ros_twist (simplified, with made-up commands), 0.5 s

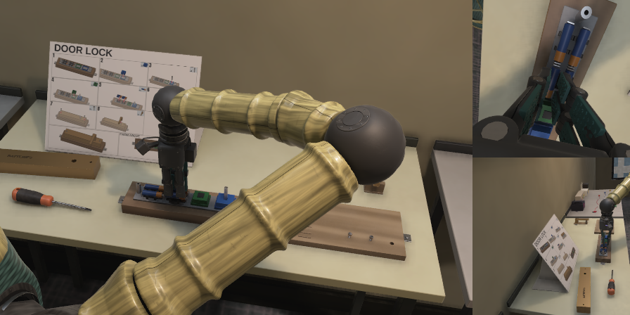R 608 -173 81, 0 0 -100, 99 13 0, 13. Base. Camera -261 -536 910, 76 19 -62, 28 -96 5

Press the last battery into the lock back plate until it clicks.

twist: {linear: {x: 0.000, y: 0.001, z: -0.018}, angular: {x: 0.00, y: 0.00, z: 0.00}}
gripper: {position: 0.000}
cmd_vel: {linear: {x: 0.000, y: 0.000}, angular: {z: 0.000}}
